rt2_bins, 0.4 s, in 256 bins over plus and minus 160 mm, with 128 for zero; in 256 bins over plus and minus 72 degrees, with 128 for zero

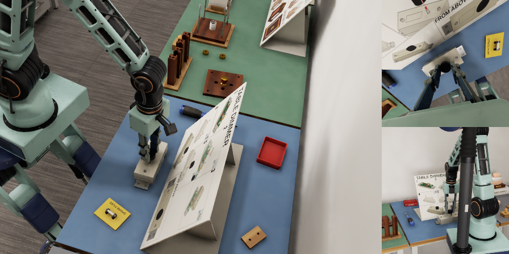R 382 74 935, 0 0 -100, -8 -100 0, 30. Base. Camera 710 -442 1750, -25 61 -76, 89 46 7

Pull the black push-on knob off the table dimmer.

0 119 196 126 128 128 128 254 128 128 128
